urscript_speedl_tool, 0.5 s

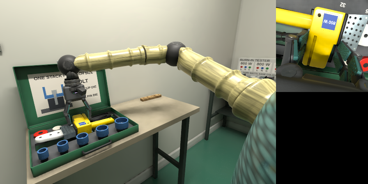R -268 283 578, 8 99 -10, -84 1 -54, 70. Base. Camera 1142, -1 28 96, 100 2 0

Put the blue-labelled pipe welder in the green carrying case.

speedl(in_tool([-0.002, 0.000, 0.003, 0.02, 0.01, -0.01]), a=5)
rq_move(115)
set_base([0.000, 0.000, 0.000])
